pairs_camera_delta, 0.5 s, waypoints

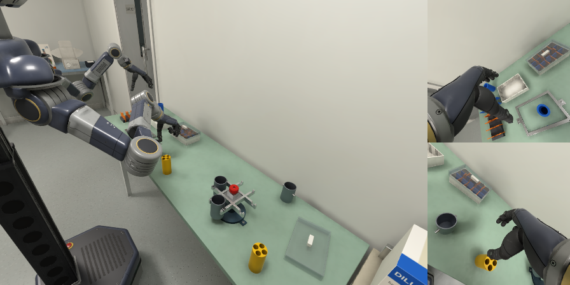R -221 -30 982, -5 86 51, 70 -33 63, 71, tips 15 4 125, 24 89 126, 6 90 126, -10 40 66, -22 39 59. L -437 -332 1224, -5 86 51, -78 29 -56, 96, tips 15 12 123, 21 -106 124, 4 -106 125, -13 -107 122, -28 -104 102. Base. Camera 657, 5 -86 -51

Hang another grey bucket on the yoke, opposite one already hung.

R: position x=-81 y=-28 z=+77 rotation rx=+1.1 ry=-14.3 rz=-8.4 grip=-1 thumb thumb_x=+0 thumb_y=+1 thumb_z=+0 index index_x=+0 index_y=+0 index_z=+0 middle middle_x=+0 middle_y=+0 middle_z=+0 ring ring_x=+0 ring_y=+0 ring_z=+0 little little_x=+0 little_y=+0 little_z=+0 | base forward=+0 left=+0 turn_left=+0.0
